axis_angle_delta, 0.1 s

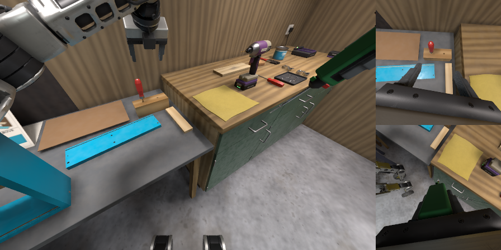R 410 -343 363, 25 35 -90, 96 -21 18, 42. L 604 141 328, 50 27 -82, 37 -92 -7, 80. Base. Head 0 44. Camera 122 0 461, 72 0 -70, 0 -100 0

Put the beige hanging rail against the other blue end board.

right position: 0.0 0.0 0.1; rotation: 0.77 -0.64 0.00 0.1; gripper: 3.1
left position: 0.3 -2.6 -6.0; rotation: -0.57 0.41 0.72 3.5
base: 0.0 0.0 0.0
